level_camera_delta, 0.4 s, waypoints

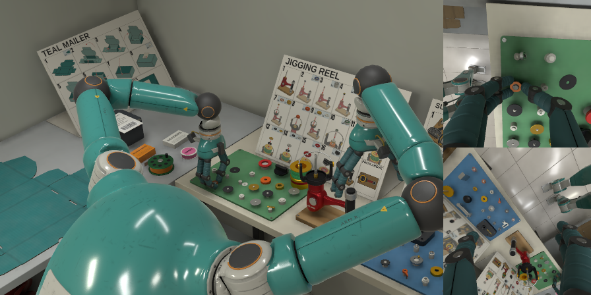R 246 899 1307, 0 100 1, -97 0 -24, 126, tips 0 -75 146, 12 74 147, -12 74 147. L -106 1137 1705, 0 100 0, 69 0 73, 11, tips 0 15 145, 12 -13 146, -12 -13 146. Base. Camera 1153, -4 52 85, 100 8 0

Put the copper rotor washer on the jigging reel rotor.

R500501500500500500500 L500497500500500500489t500495498i500504499m500503499 B500500500
